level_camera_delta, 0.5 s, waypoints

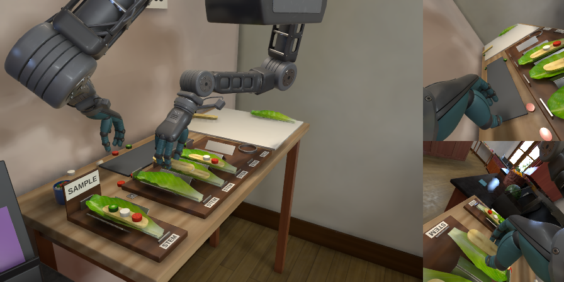R -101 378 807, -13 99 7, -50 -1 -86, 27, tips 15 26 124, 23 67 125, 6 68 126, -10 42 59. L -291 384 928, 0 100 0, -32 0 -95, 30, tips 15 -24 125, 24 -69 126, 6 -69 126, -10 -40 66. Base. Camera 479, 1 37 93, 100 -2 0

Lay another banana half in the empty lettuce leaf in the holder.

R499500494500500500486t500505499i500497500m500497500r500500500 L444500539500494500501t500500500i500500500m500500500r500500500 B500500500
